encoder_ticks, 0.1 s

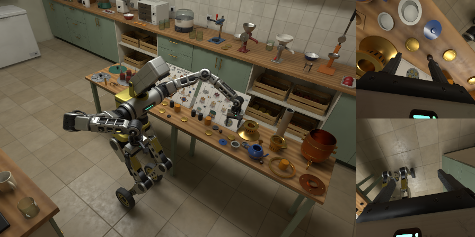R joints -6 122 24 116 125 -89 34, 335 -323 300, 0 0 -100, 0 -100 0, 110. L joints -56 138 19 66 -44 64 -67, 513 445 127, 0 0 -100, -90 -44 0, 71. Torso joints 326. Base. Camera 936 -832 1195, -45 63 -63, 79 61 5
1975,3439,2317,3363,3475,1035,2433,110,1406,3619,2267,2797,1549,2774,1285,71,326,0,0,2048

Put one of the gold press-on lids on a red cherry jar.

1974,3439,2317,3362,3475,1035,2433,110,1534,3580,2195,2992,1492,2720,1374,71,326,0,0,2048
